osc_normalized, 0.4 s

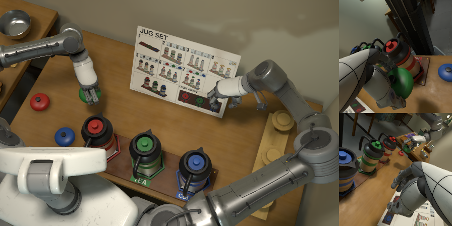R 595 -202 307, -1 0 -100, -25 97 0, 35, tips 14 25 134, 26 76 135, 7 76 135, -11 44 71. L 477 278 226, 0 0 -100, 65 76 0, 74, tips 11 -6 134, 26 -96 136, 6 -96 135, -11 -47 60. Base. Camera -18 -285 1528, 38 18 -91, 42 -91 0

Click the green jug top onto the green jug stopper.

[0.001, -0.002, -0.001, 0.000, 0.000, 0.000, 0.33, 0.000, 0.000, 0.000, 0.000, 0.000, 0.000, 0.000, 0.000, 0.000, 0.000, 0.000, 0.000, -0.181, -0.488, 0.309, -0.009, -0.007, 0.081, -0.14, 0.000, 0.000, 0.000, 0.000, 0.000, 0.000, 0.000, 0.000, 0.000, 0.000, 0.000, 0.000, 0.000, 0.000, 0.000]
